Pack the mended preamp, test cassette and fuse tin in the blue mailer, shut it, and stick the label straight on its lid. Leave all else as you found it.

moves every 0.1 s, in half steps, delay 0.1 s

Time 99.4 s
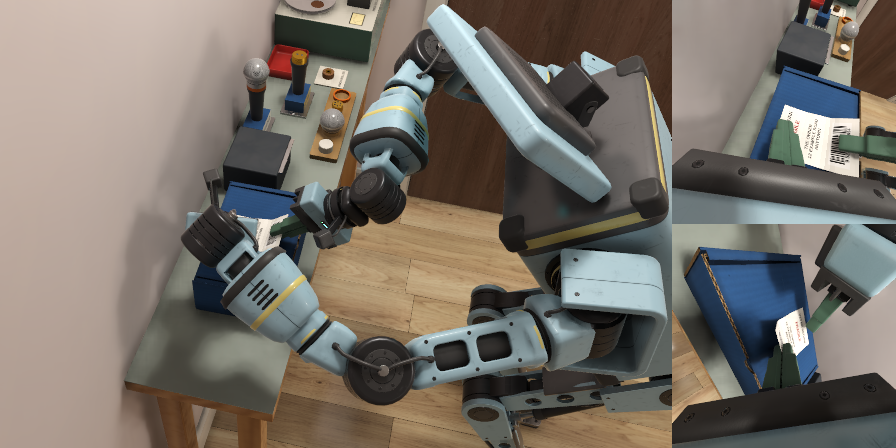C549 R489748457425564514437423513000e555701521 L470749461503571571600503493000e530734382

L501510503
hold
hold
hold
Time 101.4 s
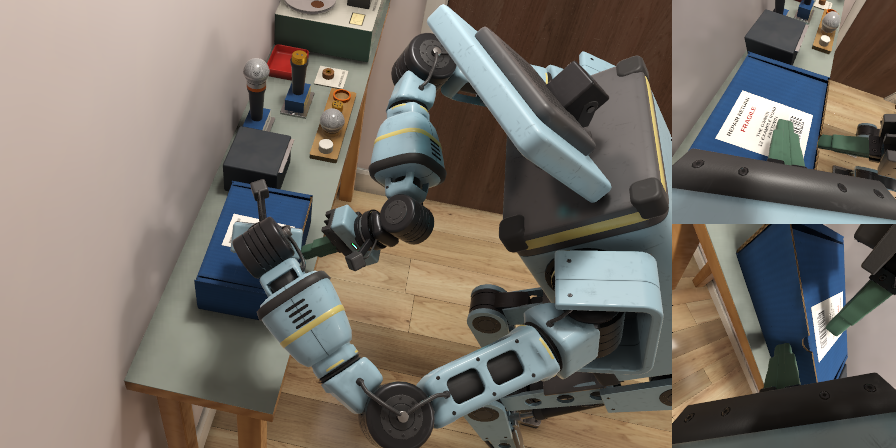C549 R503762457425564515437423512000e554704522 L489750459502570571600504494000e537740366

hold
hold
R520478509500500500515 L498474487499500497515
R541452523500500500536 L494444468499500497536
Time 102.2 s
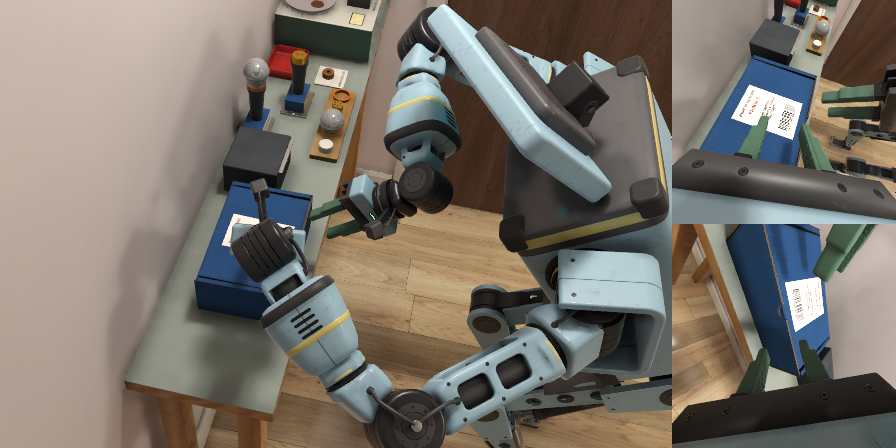C549 R510748467424564514437423512049e557695534 L489738446503571571600503493050e539734361

R515430571e525482579 L482450418
R511446555e518498559 L486462438
R502472530e508502530 L491480465
R500490511
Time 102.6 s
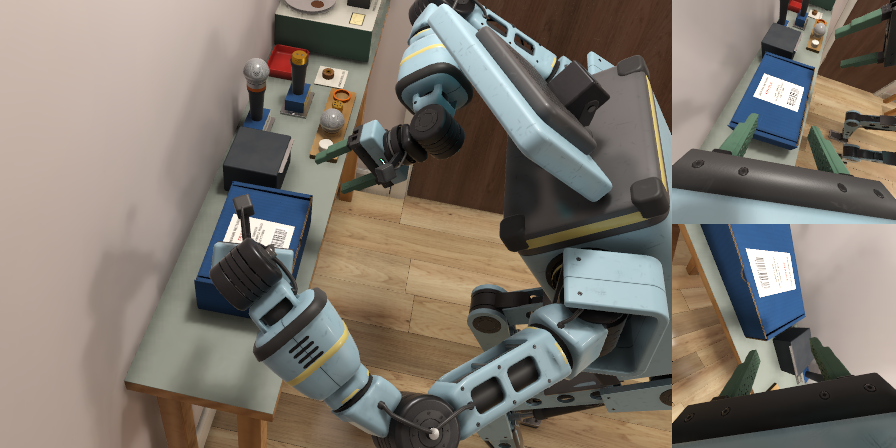C549 R513733482425565514437424512070e563690551 L485727428503570571600503492070e541728357

hold
hold
hold
hold
hold
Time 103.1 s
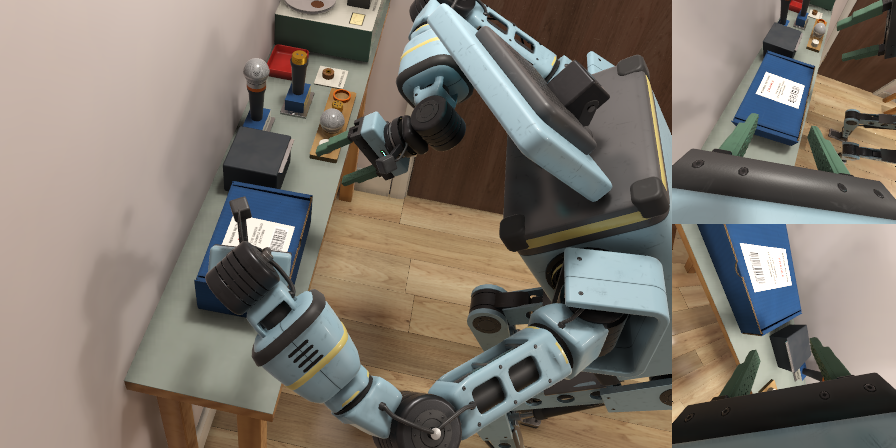C549 R513732483425565514437424512070e563690552 L484726427503571571600503492070e541727357

L499500502
hold
hold
hold
hold
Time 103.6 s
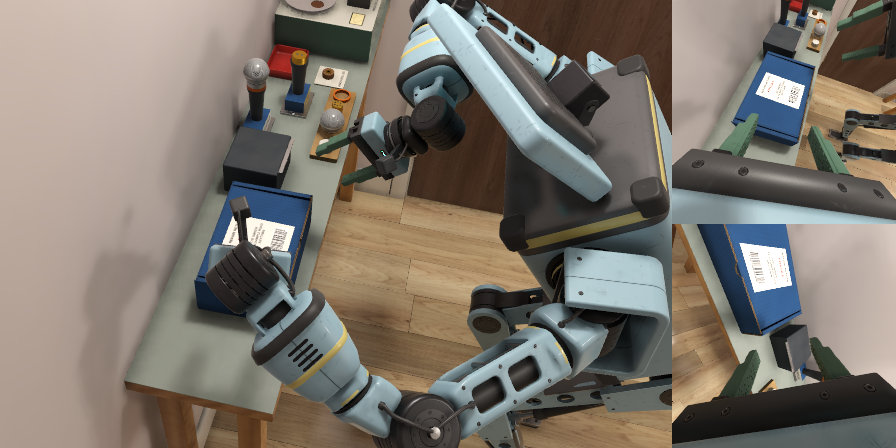C549 R513732483425565514437424512070e563690552 L484726427503571571600503492070e541727357

hold
hold
hold
hold
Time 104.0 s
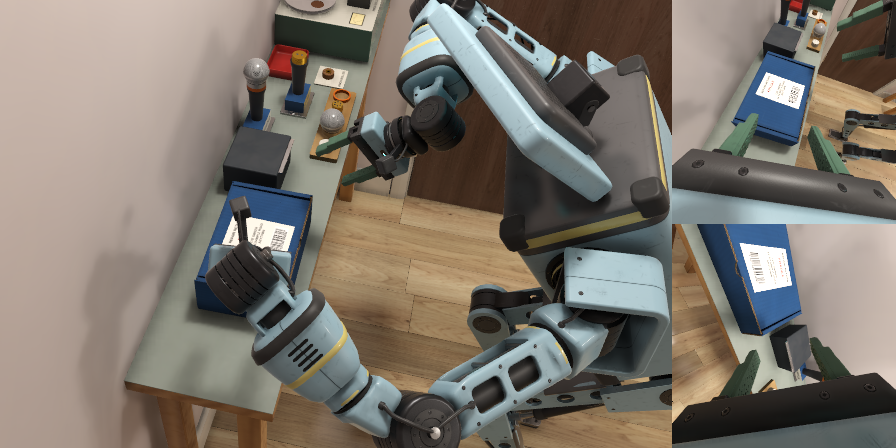C549 R513732483425565514437424512070e563690552 L484726427503571571600503492070e541727357

done
